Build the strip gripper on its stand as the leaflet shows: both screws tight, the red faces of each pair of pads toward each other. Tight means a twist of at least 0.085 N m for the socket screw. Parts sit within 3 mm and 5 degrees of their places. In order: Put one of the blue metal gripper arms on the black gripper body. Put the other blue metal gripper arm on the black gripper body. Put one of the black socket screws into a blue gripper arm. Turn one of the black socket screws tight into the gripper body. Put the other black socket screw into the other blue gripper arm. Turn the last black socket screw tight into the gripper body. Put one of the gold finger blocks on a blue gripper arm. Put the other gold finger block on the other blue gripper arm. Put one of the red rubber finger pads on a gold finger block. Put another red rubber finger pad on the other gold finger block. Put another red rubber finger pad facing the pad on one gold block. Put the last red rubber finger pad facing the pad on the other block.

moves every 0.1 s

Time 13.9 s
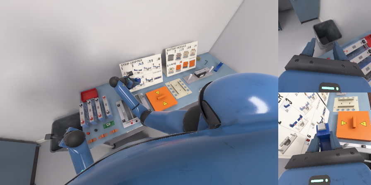C556 R497654383563559551563500423036e515642299 L385659275427567514519500598059e458649199

R501499499 B498490500
B498487500
B497483500
B496479500
B496476500
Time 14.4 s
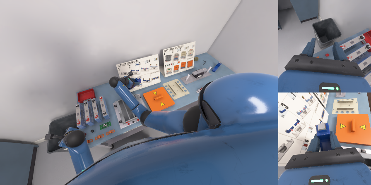C556 R498654383563559551563500423036e516642299 L385659275427567514519500598059e460649200

B496473500
B495469501
B495465501
B494462500
B493459500
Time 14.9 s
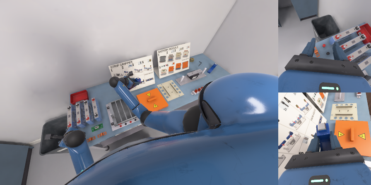C556 R498654383563559551563500423036e515642298 L385659275427567514519500598059e458649199

B493457501
B493455501
B492452500
B492449500
B492447500
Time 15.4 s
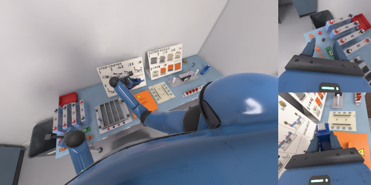C556 R498654383563559551563500423036e518642299 L385659275427567514519500598059e461649200

B491446501
B490444501
B490443500
B491442500
B491441501
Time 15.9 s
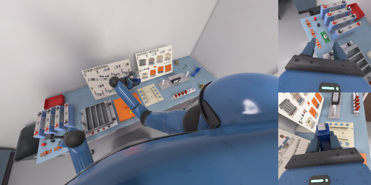C556 R497654383563559551563500423036e515642299 L385659276427567514519500598059e458649200

B490440501
B490440500
B491440500
B491441501
B490441501
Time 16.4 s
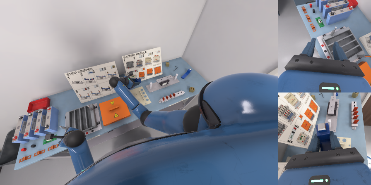C556 R497654383563559551563500423036e514642298 L384659275427567514519500598059e458649199

B490441501
B491442500
B491444500
B491445501
B491447501
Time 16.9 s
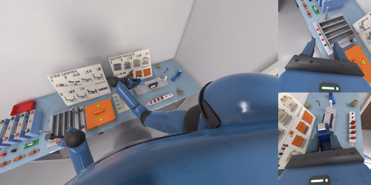C556 R497654382563559551563500423036e514642298 L384659275427567514519500598059e458649199

B491448500
B492451500
B493453501
B493455501
B493458500
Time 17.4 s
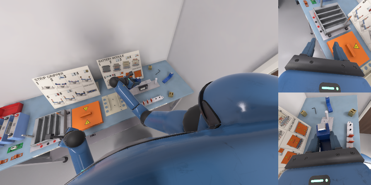C556 R497654383563559551563500423036e514642298 L384659275427567514519500598059e458649199

B494461500
B494464500
B494467501
B495471500
B496474500
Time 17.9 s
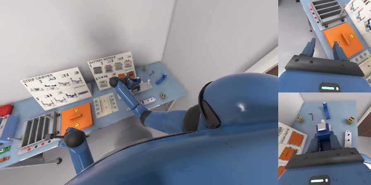C556 R497654383563559551563500423036e514642298 L384659275427567514519500598059e457649199

B497478500
B497481501
B498485500
B498489500
R499498499 B499493500
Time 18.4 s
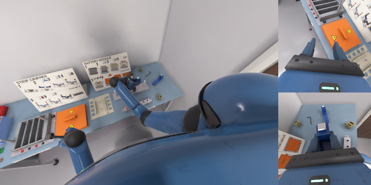C556 R497654382563559551563500423036e514642298 L384659275427567514519500598059e457649199

B499496500
hold
hold
hold
hold
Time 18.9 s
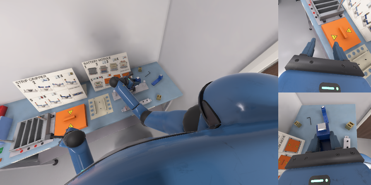C556 R497654383563559551563500423036e515642298 L385659275427567514519500598059e458649199

hold
R500509498500506500500
R499519496500511500500
R498522496500512500500
R497521497500512501500
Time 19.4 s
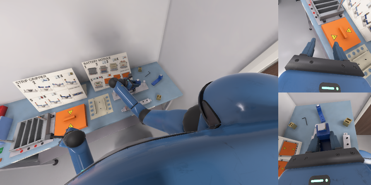C556 R497661382569558543553500415036e512640301 L385659275427567514519500598059e458649199

R498518497500510501500
R499514497500508500500
R499511497500506500500
R499507498500505501500
R500503499
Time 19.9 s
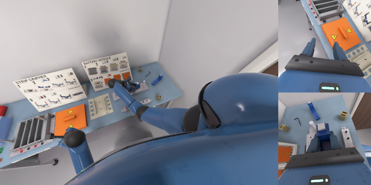C556 R496668380574558533540500409036e509637305 L385659275427567514519500598059e458649199

hold
hold
hold
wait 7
R510500516
R520501532
